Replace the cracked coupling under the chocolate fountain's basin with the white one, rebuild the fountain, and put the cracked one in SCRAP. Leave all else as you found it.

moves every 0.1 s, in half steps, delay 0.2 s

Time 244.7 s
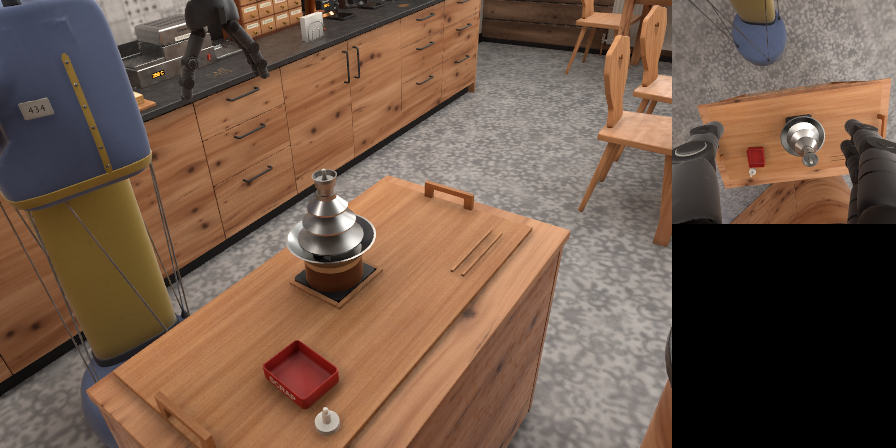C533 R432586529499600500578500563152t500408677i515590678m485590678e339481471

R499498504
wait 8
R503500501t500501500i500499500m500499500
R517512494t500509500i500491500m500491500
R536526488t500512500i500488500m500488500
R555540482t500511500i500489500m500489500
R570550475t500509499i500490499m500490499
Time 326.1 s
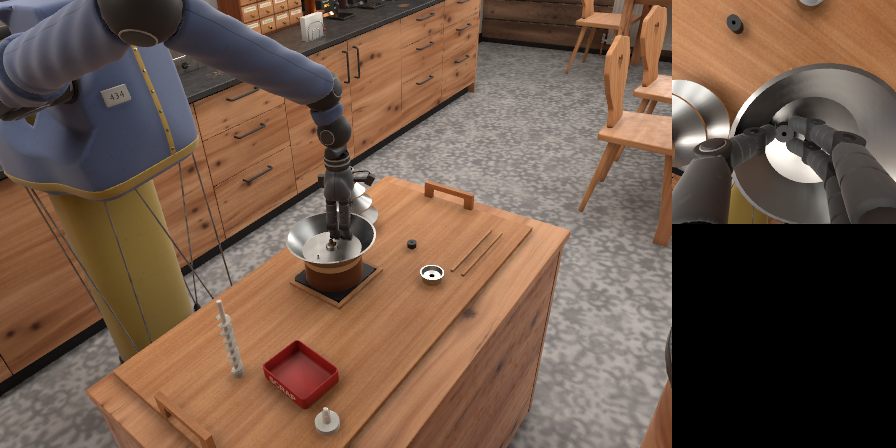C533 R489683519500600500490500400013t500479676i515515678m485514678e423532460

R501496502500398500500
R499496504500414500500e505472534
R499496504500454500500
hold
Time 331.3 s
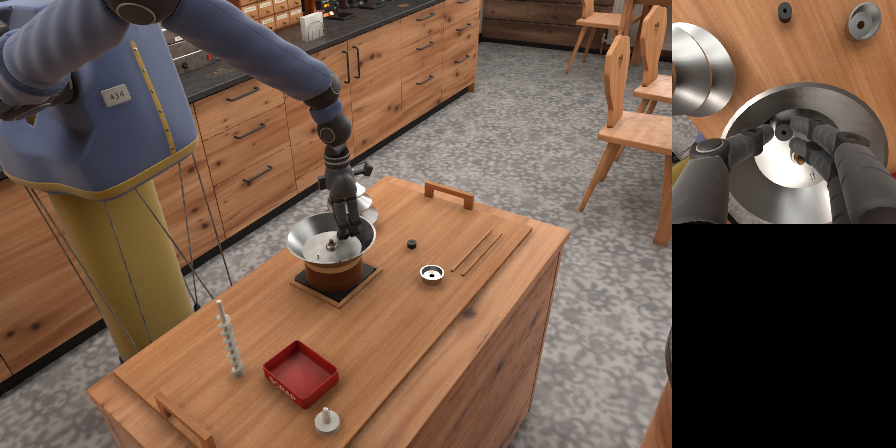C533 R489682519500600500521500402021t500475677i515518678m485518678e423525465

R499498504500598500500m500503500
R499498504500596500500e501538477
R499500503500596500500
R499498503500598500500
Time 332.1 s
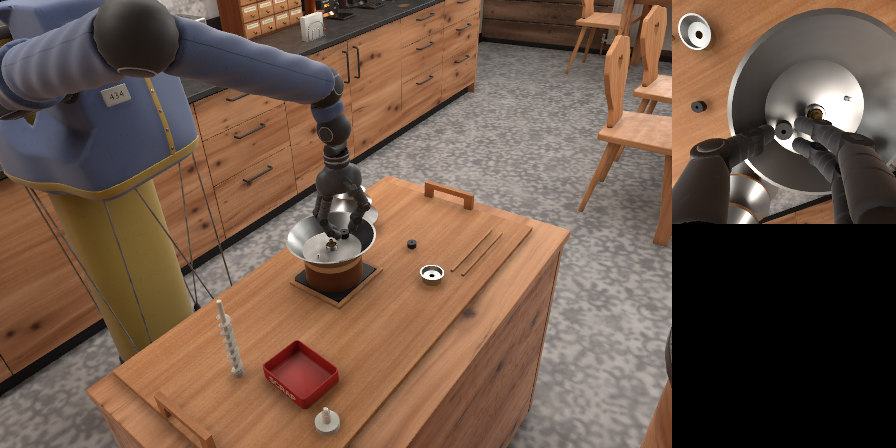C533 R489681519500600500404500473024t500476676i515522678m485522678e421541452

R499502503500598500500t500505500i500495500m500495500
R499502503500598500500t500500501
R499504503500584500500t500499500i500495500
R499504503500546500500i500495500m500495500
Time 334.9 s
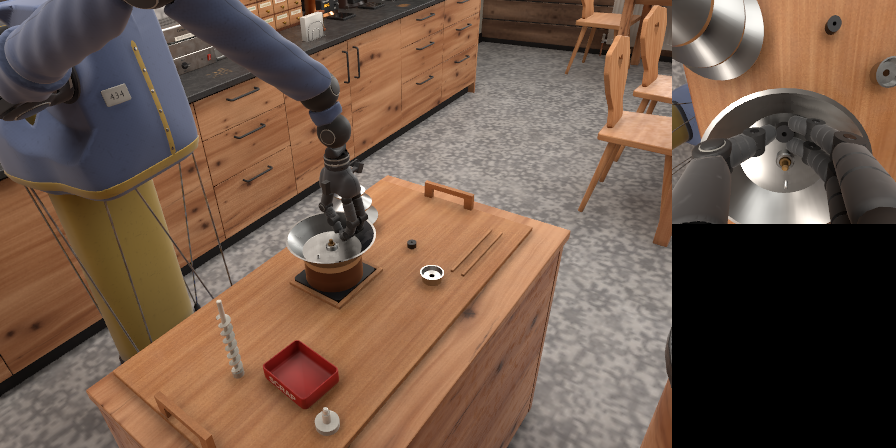C533 R489683519500600500571500430014t500478676i515515678m485514677e424521470

R499494504500508500500t500501500i500498500m500499500
R499492504500544500500t500499500i500501500m500501500
R501490502500582500500t500498500i500502500m500502500
R500492500502600499500t500496500i500503500m500502499
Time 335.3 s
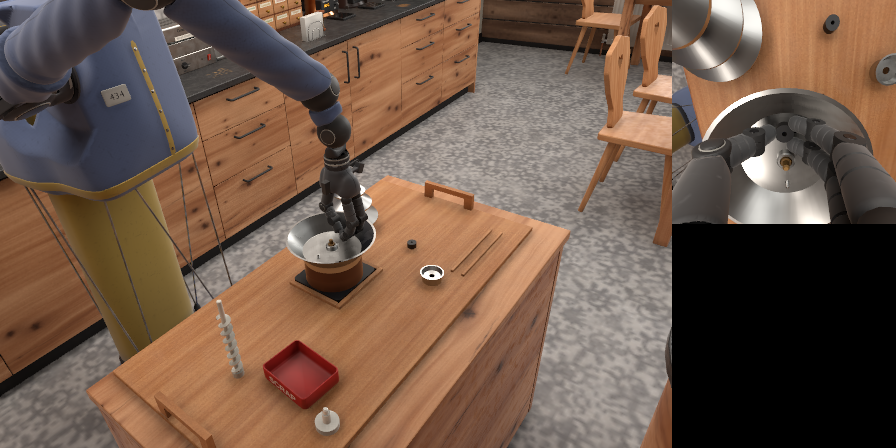C533 R489683519500600500566500425015t500478676i515515679m485515678e424521470

R499494503502602499500t500497500i500503500e497538465
R497496503500600500500t500499500
R499496504500598500500t500502500i500505500m500504500
R499500503500598500500t500502500m500504500
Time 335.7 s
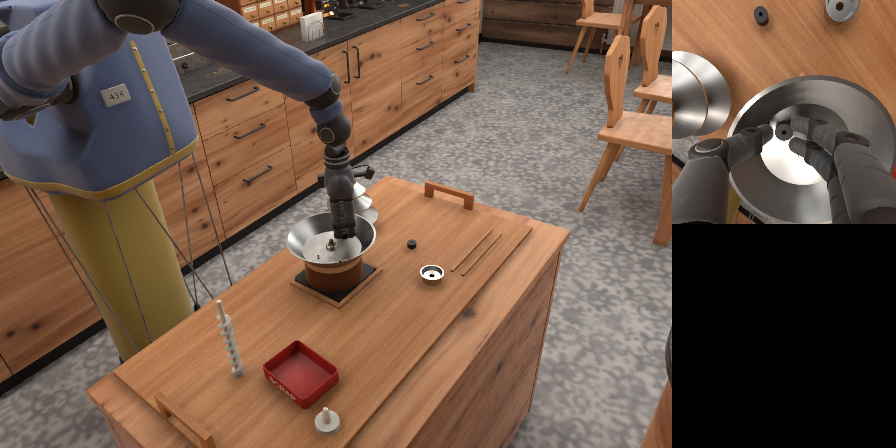C533 R489681519500600500498500400021t500475676i515518678m485518678e423528462

R498498501500598500500t500501500e501540478
R499498503500596500500m500502500
R499498504500596500500
R499500503500598500500e500540481
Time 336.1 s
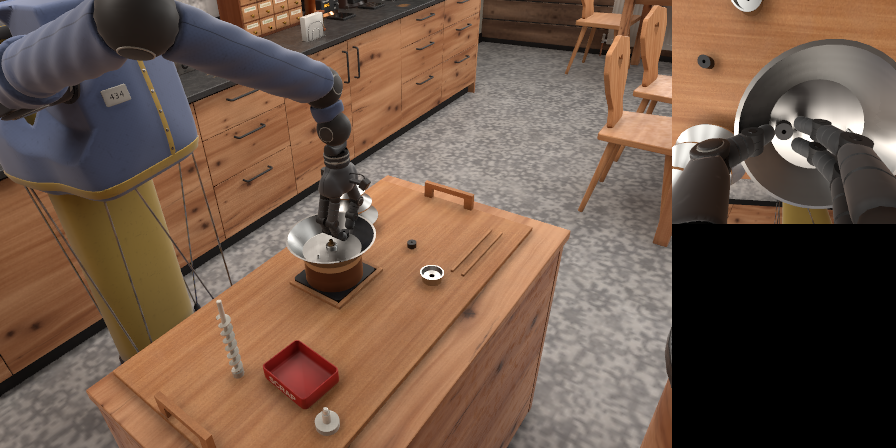C533 R489681519500600500430500428023t500476676i515522678m485521678e422536456

R499498503500598500500
R499498503500596500500
R499500503500596500500e501538485
R499504503500598500500t500504500i500494499m500496500
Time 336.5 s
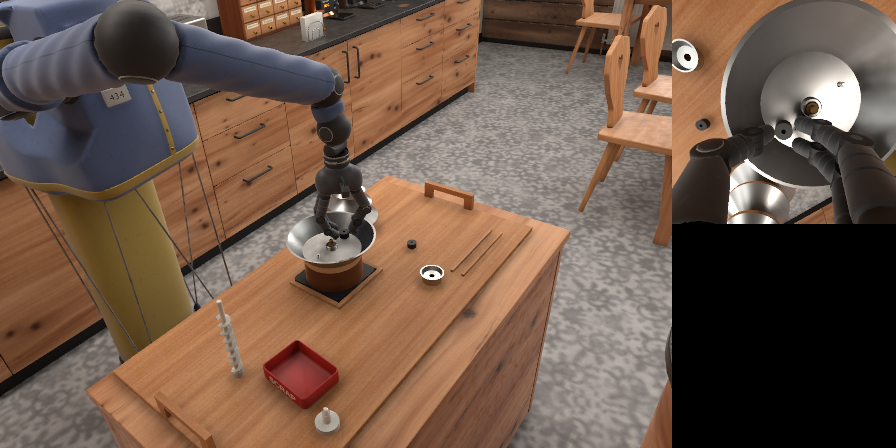C533 R489681519500600500400500495024t500476676i515523679m485522678e421544451

R501504504499598498500
R499504503500578500500t500501500e502532493
R497502503500538500500t500499500i500495500m500496500
R497500503500510500500i500496500m500496500
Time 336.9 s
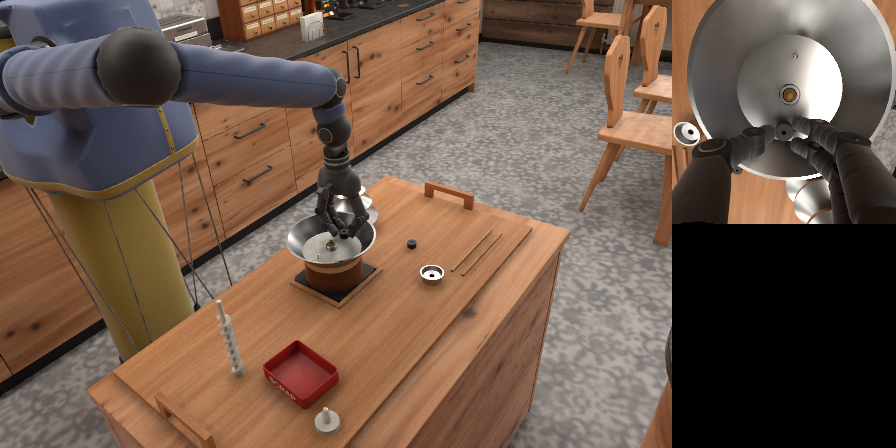C533 R489682519500600500422500563018t500478677i515518678m485519678e421552447

R499500503i500496501
R499500503500480500500i500495500m500496500
R499498503498442501500t500502499i500499499m500499500
R501498502498414501500t500506498i500497498m500498499
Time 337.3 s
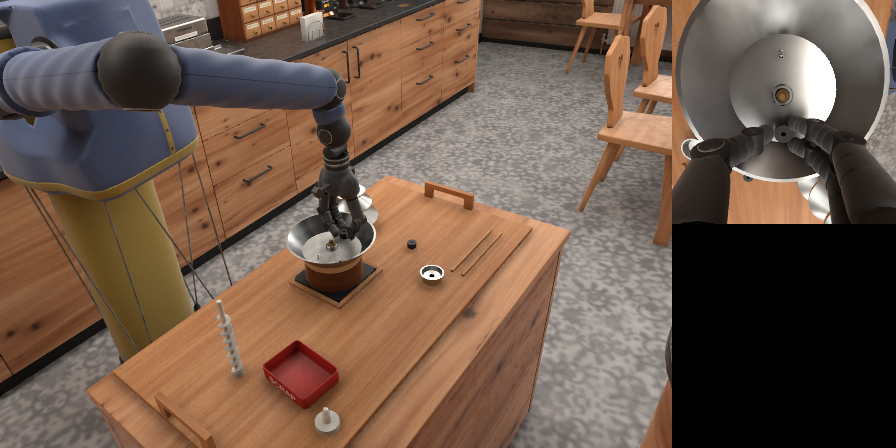C533 R489683519500600500427500569017t500476677i515515679m485516678e421554447

R501498504498402501500t500509497i500495497m500496498e503468514
R499496504500402500500t500509497i500494498
R499496504500402500500m500495498e504466520
R499496503500402500500i500494498
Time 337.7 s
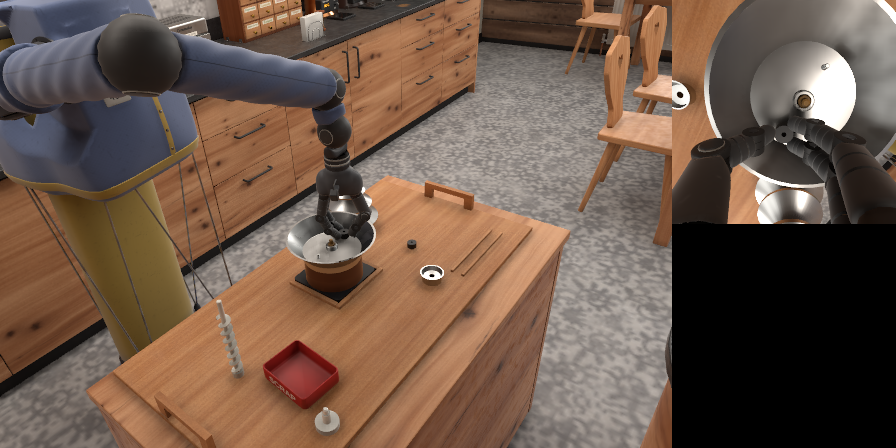C533 R489683519500600499401500511014t500478676i515514678m485515677e421548449

R499496504498404501500
R499496504498404501500
R499496504500402500500e503466522
R499496503500402500500
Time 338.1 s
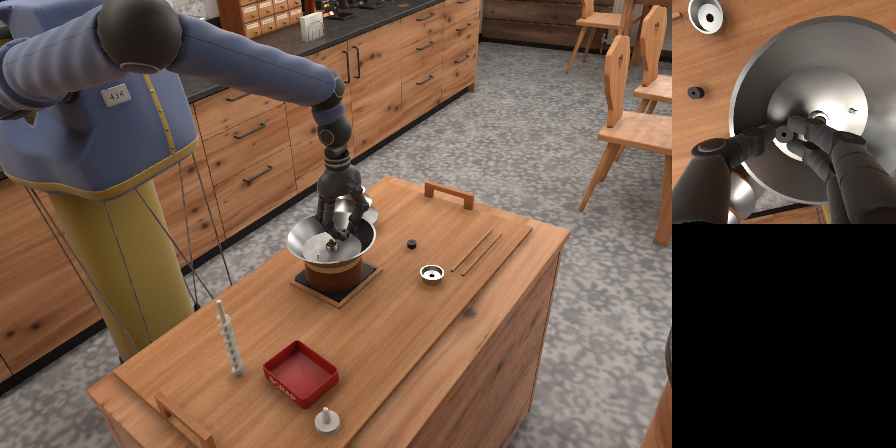C533 R489683519500600499419499441014t500478676i515514678m485515677e422540454

R497496503500402500500
R499496503500402500500
R499496503498402501500e504464532
R499494503498400501500
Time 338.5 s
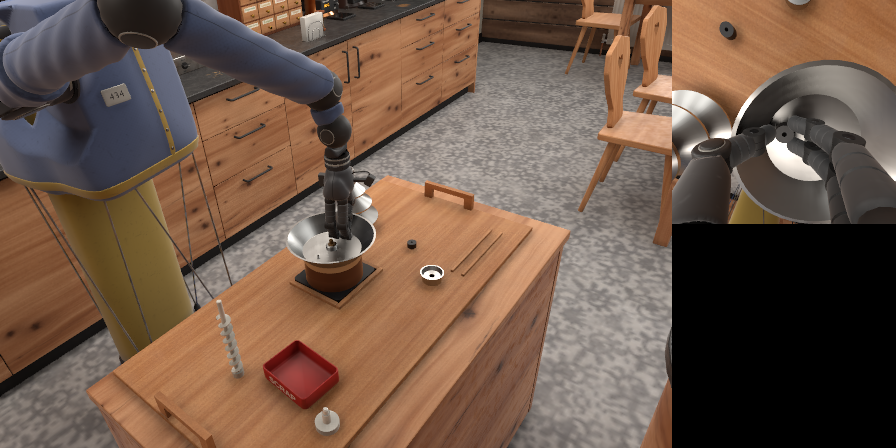C533 R489683519500600500481500402014t500478676i515514678m485515677e423532459

R499496503500398500500
R499496503500400500500t500506498
R499494503500432500500t500503499i500498499m500498499e503474528
R499492503500478500500t500499500i500501500m500501500
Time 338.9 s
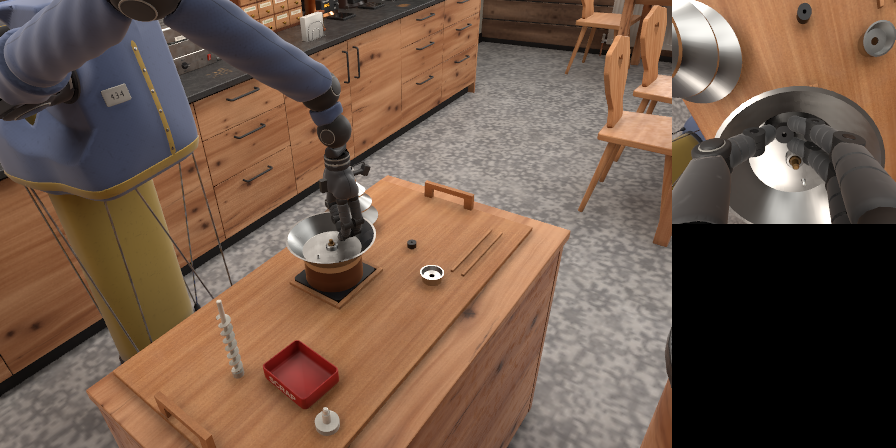C533 R489683519500600500555500416014t500478676i515514678m485515677e424524466

R499492503500532500500t500498500i500502500m500502500
R501490502500576500500t500497500i500503500m500503500
R499492503500598500500t500497500
R499494503500602500500t500499500
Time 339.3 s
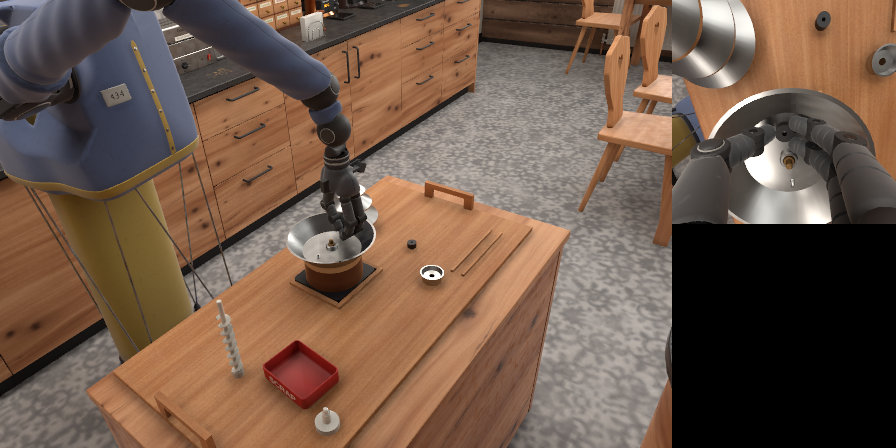C533 R489682519500600500556500417017t500477676i515516678m485517678e424521469

R499496503500600500500t500501500i500505500m500504500
R499498503500598500500i500505500e499538471
R499498504499598498500
R499498503499598498500
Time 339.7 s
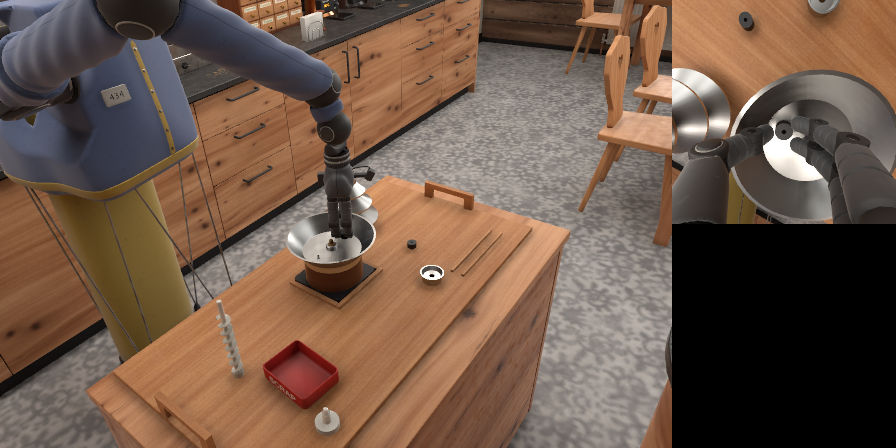C533 R489681519500600500483500401022t500476676i515519678m485520678e422529460

R499500503502598499500e498540475
R499498503502596499500
R499498503500596500500
R499498504500598500500
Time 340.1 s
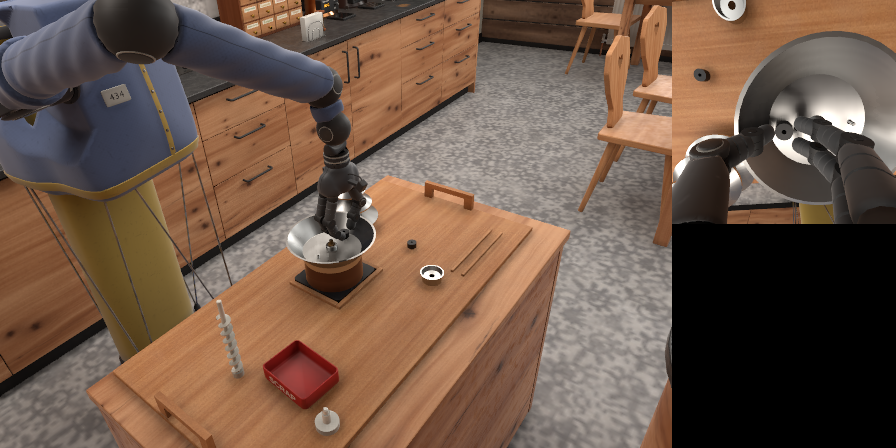C533 R489681519500600500420500440023t500476676i515522678m485522678e422537455

R499500504500598500500e501538483
R499500503500596500500
R499502503500596500500t500504501i500495500m500496501
R501504502500598500500e499540484
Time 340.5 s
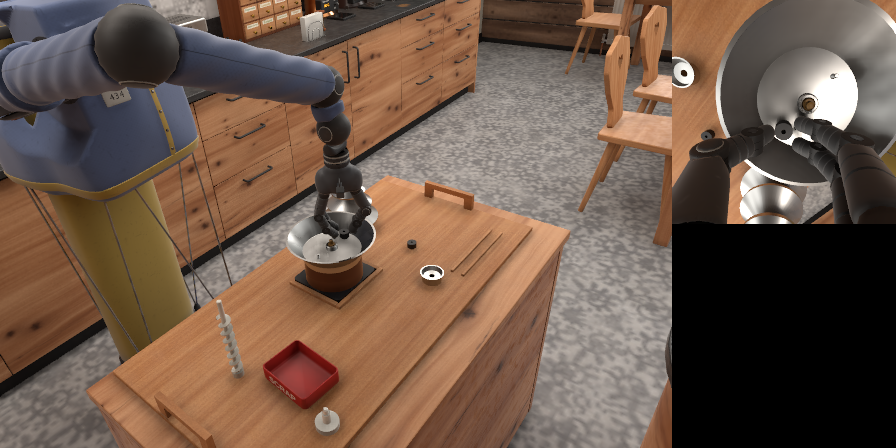C533 R489681519500600500400500510024t500476676i515522678m485522678e421545450

R499504503500586500500t500501500i500495500m500495500
R499502503500548500500t500499500i500495500m500494500
R497502503t500499499i500495500m500494499
Ri500495500m500494500
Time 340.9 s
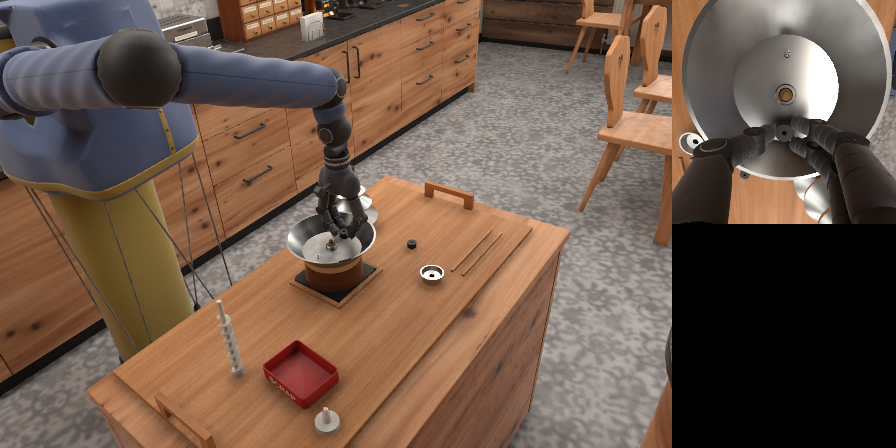C533 R489682519500600500427500569018t500477677i515518678m485518678e421553447

R499498503500486500500i500494500m500499500
R499498503498450501500t500502499i500499499m500499499
R501498502498418501500t500506498i500497498m500497498e505472515
R501498504498404501500t500509497i500495497m500494497
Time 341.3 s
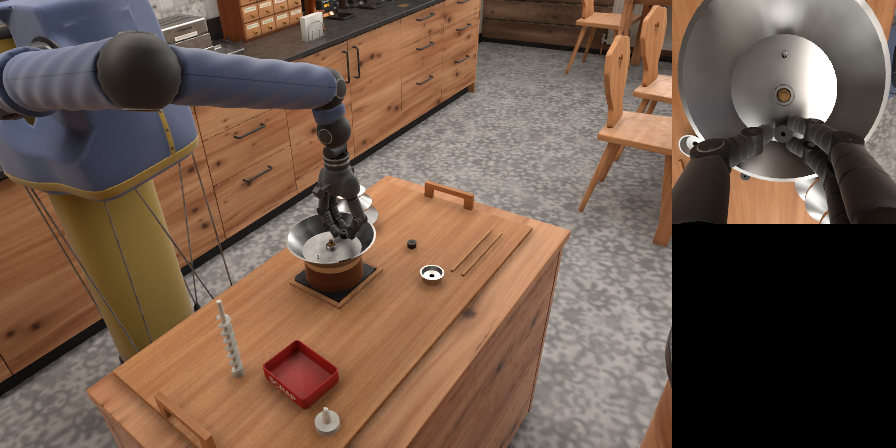C533 R489682519500600500422500563016t500476677i515514679m485514679e421554446

R499498504500402500500t500510497i500493497m500493498
R499498503500402500500e501466515
R499496503500402500500
R499496503498402501500
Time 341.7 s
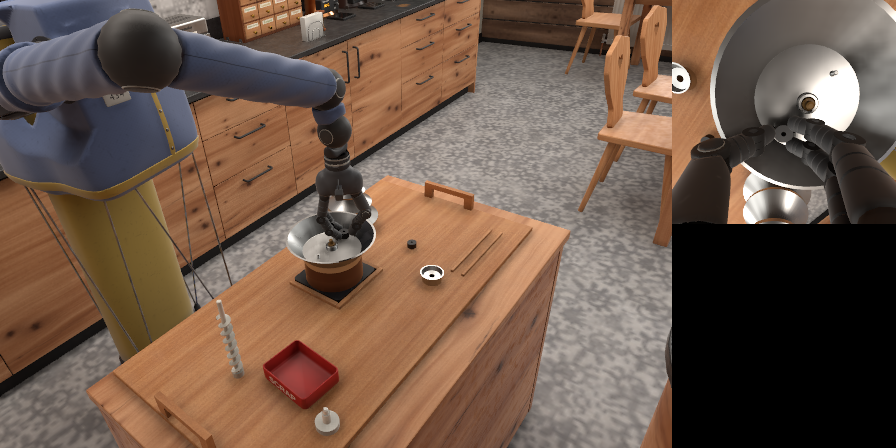C533 R489683519500600500400500496013t500478676i515514678m485513677e422547450

R499496503498404501500
R499498504500404500500e503468522
R499496503500402500500
R499496503500402500500
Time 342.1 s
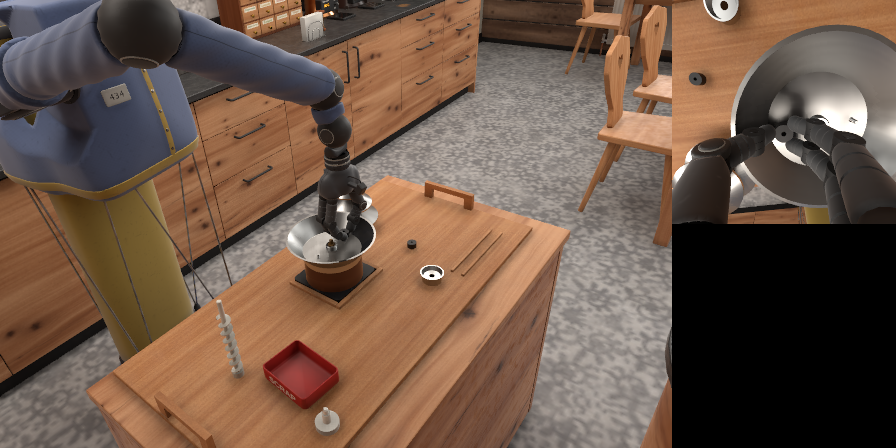C533 R489683519500600499429499430013t500478676i515514678m485513678e422539455

R499496503500402500500
R499496503498402501500e506466532
R499496504498400501500
R499496504500398500500
